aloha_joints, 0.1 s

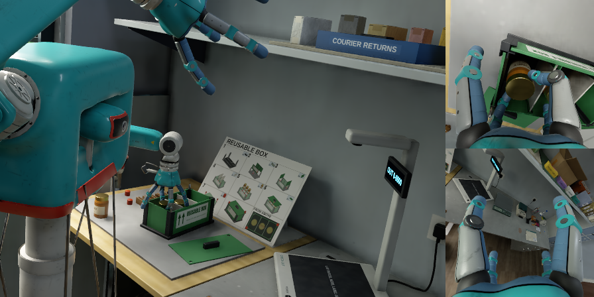R joints 44 90 10 120 104 -68 112, 409 -304 695, 75 51 -43, 54 -84 -4, 126, tips 0 -73 123, 72 0 123, 0 72 123, -72 0 123. L joints -35 42 16 118 -134 87 119, 157 521 98, 0 1 -100, -53 85 0, 39, tips 0 26 122, 76 0 122, 0 -26 122, -76 0 122. Torso joints 550. Base. Camera 486 -1010 730, -10 96 -26, 98 14 12
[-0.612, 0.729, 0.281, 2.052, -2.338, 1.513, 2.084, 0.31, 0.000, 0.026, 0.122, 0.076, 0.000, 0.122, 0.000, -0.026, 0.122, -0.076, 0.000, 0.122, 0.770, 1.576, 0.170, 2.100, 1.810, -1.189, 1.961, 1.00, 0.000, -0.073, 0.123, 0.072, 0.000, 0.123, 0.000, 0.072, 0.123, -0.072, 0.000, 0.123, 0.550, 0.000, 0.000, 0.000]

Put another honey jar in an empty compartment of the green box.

[-0.598, 0.721, 0.262, 2.030, -2.353, 1.499, 2.080, 0.19, 0.000, 0.012, 0.116, 0.075, 0.000, 0.122, 0.000, -0.005, 0.113, -0.076, 0.000, 0.121, 0.767, 1.576, 0.173, 2.100, 1.810, -1.189, 1.960, 1.00, 0.000, -0.073, 0.123, 0.072, 0.000, 0.123, 0.000, 0.072, 0.123, -0.072, 0.000, 0.123, 0.550, 0.000, 0.000, 0.000]
